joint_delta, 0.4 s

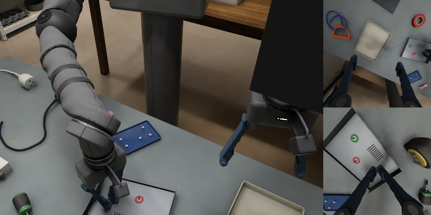R joints 68 -6 -74 41 94 -102 18, 631 44 17, 1 0 -100, 86 -51 1, 6. L joints 75 51 -65 87 126 -129 83, 577 358 204, 0 0 -100, 7 -100 0, 124. Camera 962 270 655, -72 -20 -67, -27 96 0

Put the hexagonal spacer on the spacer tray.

R507507504520512480518499
